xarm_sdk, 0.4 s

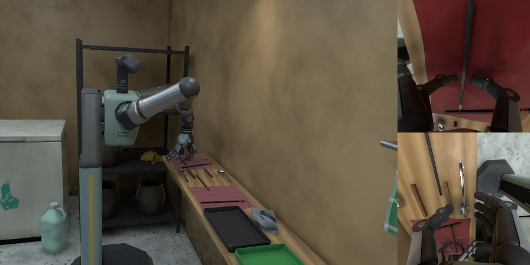R 389 -154 113, -1 0 -100, -100 -2 1, 40, tips 0 -29 145, 23 28 147, 0 28 147, -23 28 147. L 451 123 8, -8 0 -100, 100 2 -8, 20, tips 0 20 129, 23 -103 129, 0 -18 130, -23 -102 130. Base. Camera -91 -1903 691, 29 93 -23, 96 -29 6
right.set_servo_cartesian([388.9, -154.3, 112.6, 179.5, 0.3, -88.8])
right.set_gripper_position(267)
right.move_thumb(0.0, -29.0, 144.9)
right.move_index(23.0, 28.4, 146.9)
right.move_middle(0.0, 28.4, 146.9)
right.move_ring(-23.0, 28.4, 146.9)
left.set_servo_cartesian([450.7, 123.0, 8.2, -175.3, -0.1, 91.0])
left.set_gripper_position(135)
left.move_thumb(0.0, 20.1, 128.9)
left.move_index(23.0, -102.7, 129.2)
left.move_middle(0.0, -17.6, 130.4)
left.move_ring(-23.0, -101.7, 130.0)
base.move(0.0, 0.0, 0.0)

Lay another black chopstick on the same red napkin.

right.set_servo_cartesian([388.9, -154.4, 112.6, 179.5, 0.2, -88.8])
right.set_gripper_position(270)
right.move_thumb(0.0, -29.8, 145.6)
right.move_index(23.0, 28.4, 147.0)
right.move_middle(0.0, 28.4, 147.0)
right.move_ring(-23.0, 28.4, 147.0)
left.set_servo_cartesian([451.3, 121.7, 25.0, -175.3, 0.0, 91.0])
left.set_gripper_position(134)
left.move_thumb(0.0, 20.3, 128.9)
left.move_index(23.0, -102.6, 129.4)
left.move_middle(0.0, -17.2, 130.3)
left.move_ring(-23.0, -102.2, 128.6)
base.move(0.1, 0.0, 0.0)
